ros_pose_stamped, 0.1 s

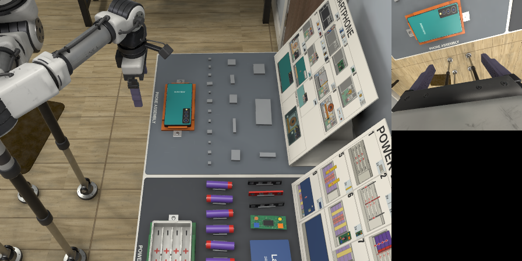R 531 -58 142, 0 -1 -100, -3 -100 1, 110. Base. Camera 705 -830 936, -3 61 -79, 100 0 -4
pose: {position: {x: 0.5307, y: -0.0585, z: 0.1422}, orientation: {x: 1.000, y: -0.013, z: 0.001, w: 0.003}}
gripper: {position: 0.1100}
base: {forward: 0.0000, left: 0.0000, turn_left: 0.000}

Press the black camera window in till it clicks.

finished: true
